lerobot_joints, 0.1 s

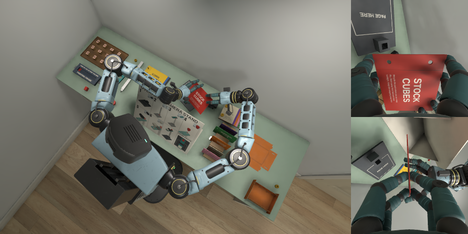R joints 92 33 -91 61 -34 88 62, 522 -77 1001, -35 73 -58, -67 24 70, 0, tips 19 -7 130, 19 6 130, -19 6 131, -19 -7 131. L joints 97 36 -99 122 -135 67 87, 518 24 953, 70 -24 -67, 68 -9 73, 112, tips 19 68 129, 19 -68 129, -19 -68 129, -19 69 129. Torso joints 629. Base. Camera 96 -219 2009, 22 20 -95, 64 -77 -2
{"right_j1.pos": 92.2, "right_j2.pos": 32.6, "right_j3.pos": -91.2, "right_j4.pos": 61.4, "right_j5.pos": -34.2, "right_j6.pos": 87.8, "right_j7.pos": 62.3, "right_grip.pos": 0, "right_thumb_x.pos": 18.6, "right_thumb_y.pos": -7.3, "right_thumb_z.pos": 130.0, "right_index_x.pos": 18.6, "right_index_y.pos": 5.9, "right_index_z.pos": 130.4, "right_middle_x.pos": -18.6, "right_middle_y.pos": 6.5, "right_middle_z.pos": 130.8, "right_ring_x.pos": -18.6, "right_ring_y.pos": -6.5, "right_ring_z.pos": 130.9, "left_j1.pos": 96.8, "left_j2.pos": 36.4, "left_j3.pos": -99.2, "left_j4.pos": 122.0, "left_j5.pos": -135.3, "left_j6.pos": 67.4, "left_j7.pos": 86.9, "left_grip.pos": 100, "left_thumb_x.pos": 18.6, "left_thumb_y.pos": 68.4, "left_thumb_z.pos": 129.4, "left_index_x.pos": 18.6, "left_index_y.pos": -68.2, "left_index_z.pos": 129.3, "left_middle_x.pos": -18.6, "left_middle_y.pos": -68.2, "left_middle_z.pos": 129.4, "left_ring_x.pos": -18.6, "left_ring_y.pos": 68.6, "left_ring_z.pos": 129.2, "t1.pos": 628.6, "forward.pos": 0.0, "left.pos": 0.0, "turn_left.pos": 0.0}

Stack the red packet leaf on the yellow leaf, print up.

{"right_j1.pos": 92.2, "right_j2.pos": 32.7, "right_j3.pos": -91.2, "right_j4.pos": 61.5, "right_j5.pos": -34.2, "right_j6.pos": 87.7, "right_j7.pos": 62.3, "right_grip.pos": 0, "right_thumb_x.pos": 18.6, "right_thumb_y.pos": -5.2, "right_thumb_z.pos": 129.0, "right_index_x.pos": 18.6, "right_index_y.pos": 2.9, "right_index_z.pos": 128.4, "right_middle_x.pos": -18.6, "right_middle_y.pos": 2.5, "right_middle_z.pos": 128.8, "right_ring_x.pos": -18.6, "right_ring_y.pos": -2.5, "right_ring_z.pos": 128.9, "left_j1.pos": 96.8, "left_j2.pos": 36.3, "left_j3.pos": -99.2, "left_j4.pos": 121.9, "left_j5.pos": -135.3, "left_j6.pos": 67.4, "left_j7.pos": 86.9, "left_grip.pos": 95, "left_thumb_x.pos": 18.6, "left_thumb_y.pos": 65.4, "left_thumb_z.pos": 130.2, "left_index_x.pos": 18.6, "left_index_y.pos": -62.4, "left_index_z.pos": 131.3, "left_middle_x.pos": -18.6, "left_middle_y.pos": -61.3, "left_middle_z.pos": 131.9, "left_ring_x.pos": -18.6, "left_ring_y.pos": 62.0, "left_ring_z.pos": 131.4, "t1.pos": 628.6, "forward.pos": -0.2, "left.pos": 0.2, "turn_left.pos": 0.0}
